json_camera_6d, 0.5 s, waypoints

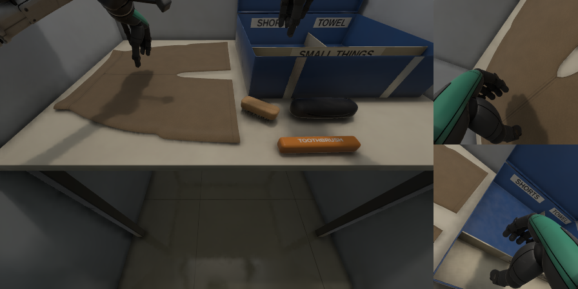R 170 -288 387, 0 65 76, 6 -75 65, 62, tips 15 8 124, 21 85 126, 4 86 125, -12 86 122, -28 88 109. L -228 -269 491, -24 60 77, -3 78 -62, 62, tips 15 -8 124, 21 -86 126, 4 -86 125, -12 -86 122, -28 -88 109. Base. Head 0 22. Camera 265, 0 -65 -76
{"right": {"position": [0.170, -0.288, 0.387], "rotation": [-0.998, -0.048, 0.038, 0.062, -0.754, 0.654], "gripper": 0.062, "thumb": [0.015, 0.008, 0.124], "index": [0.021, 0.085, 0.126], "middle": [0.004, 0.086, 0.125], "ring": [-0.012, 0.086, 0.122], "little": [-0.028, 0.088, 0.109]}, "left": {"position": [-0.228, -0.269, 0.491], "rotation": [0.971, 0.172, 0.169, -0.031, 0.785, -0.619], "gripper": 0.062, "thumb": [0.015, -0.008, 0.124], "index": [0.021, -0.086, 0.126], "middle": [0.004, -0.086, 0.125], "ring": [-0.012, -0.086, 0.122], "little": [-0.028, -0.088, 0.109]}, "base": [0.000, 0.000, 0.000], "head": [0.001, 0.386]}

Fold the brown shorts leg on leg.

{"right": {"position": [0.130, -0.318, 0.414], "rotation": [-0.998, -0.050, 0.038, 0.063, -0.759, 0.649], "gripper": 0.063, "thumb": [0.015, 0.008, 0.124], "index": [0.021, 0.085, 0.126], "middle": [0.004, 0.085, 0.125], "ring": [-0.012, 0.086, 0.122], "little": [-0.027, 0.088, 0.109]}, "left": {"position": [-0.228, -0.269, 0.491], "rotation": [0.971, 0.171, 0.169, -0.031, 0.785, -0.619], "gripper": 0.063, "thumb": [0.015, -0.008, 0.124], "index": [0.021, -0.086, 0.126], "middle": [0.004, -0.085, 0.125], "ring": [-0.012, -0.086, 0.122], "little": [-0.027, -0.088, 0.109]}, "base": [0.000, 0.000, 0.000], "head": [0.001, 0.387]}
